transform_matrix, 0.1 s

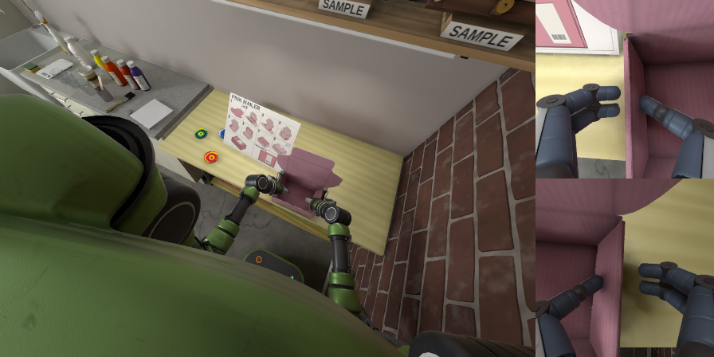R 506 -64 45, 60 -6 -79, 13 -98 17, 40, tips 0 -33 131, 12 23 130, -12 24 130. L 498 171 44, 60 9 -80, -8 -98 -17, 20, tips 0 24 131, 12 -13 129, -12 -12 129. Base. Camera 89 29 916, 42 21 -89, 45 -90 0
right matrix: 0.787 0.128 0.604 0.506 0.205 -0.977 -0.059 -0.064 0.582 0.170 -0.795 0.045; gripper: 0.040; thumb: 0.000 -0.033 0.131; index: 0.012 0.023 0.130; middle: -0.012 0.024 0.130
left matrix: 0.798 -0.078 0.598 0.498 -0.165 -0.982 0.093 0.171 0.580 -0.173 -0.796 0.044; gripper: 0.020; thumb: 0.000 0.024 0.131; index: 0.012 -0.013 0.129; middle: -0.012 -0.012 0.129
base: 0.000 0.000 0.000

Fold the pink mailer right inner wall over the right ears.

right matrix: 0.740 0.268 0.616 0.510 0.400 -0.913 -0.083 -0.070 0.540 0.308 -0.783 0.048; gripper: 0.028; thumb: 0.000 -0.025 0.128; index: 0.012 0.026 0.131; middle: -0.012 0.026 0.130
left matrix: 0.759 -0.220 0.612 0.502 -0.358 -0.927 0.111 0.177 0.543 -0.304 -0.783 0.047; gripper: 0.022; thumb: 0.000 0.023 0.128; index: 0.012 -0.019 0.129; middle: -0.012 -0.019 0.129
